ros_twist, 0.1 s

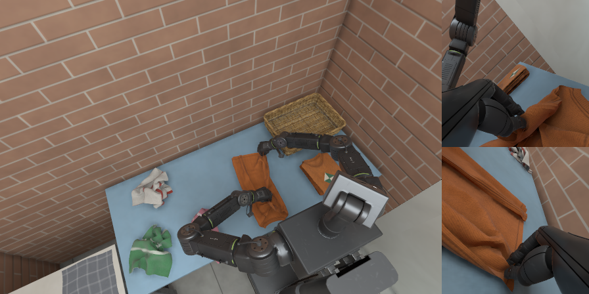R 603 -118 16, 10 -5 -99, 49 87 1, 0, tips 12 30 105, 18 42 106, 2 42 107, -11 38 102, -24 40 92. L 330 6 76, -3 -34 -94, 9 94 -34, 0, tips 13 -34 104, 19 -45 106, 3 -40 105, -11 -38 102, -23 -40 92. Base. Camera -13 329 1328, 50 -16 -85, -41 -91 -7

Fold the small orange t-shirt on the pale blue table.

right_twist: {linear: {x: 0.043, y: 0.021, z: 0.069}, angular: {x: -0.45, y: -0.18, z: 0.25}}
right_gripper: {position: 0.000}
right_thumb: {thumb_x: 0.000, thumb_y: 0.000, thumb_z: 0.000}
right_index: {index_x: 0.000, index_y: 0.000, index_z: 0.000}
right_middle: {middle_x: 0.000, middle_y: 0.000, middle_z: 0.000}
right_ring: {ring_x: 0.000, ring_y: 0.000, ring_z: 0.000}
right_little: {little_x: 0.000, little_y: 0.000, little_z: 0.000}
left_twist: {linear: {x: 0.000, y: 0.000, z: 0.000}, angular: {x: 0.00, y: 0.00, z: 0.00}}
left_gripper: {position: 0.000}
left_thumb: {thumb_x: 0.000, thumb_y: 0.000, thumb_z: 0.000}
left_index: {index_x: 0.000, index_y: 0.000, index_z: 0.000}
left_middle: {middle_x: 0.000, middle_y: 0.000, middle_z: 0.000}
left_ring: {ring_x: 0.000, ring_y: 0.000, ring_z: 0.000}
left_little: {little_x: 0.000, little_y: 0.000, little_z: 0.000}
cmd_vel: {linear: {x: 0.000, y: 0.000}, angular: {z: 0.00}}
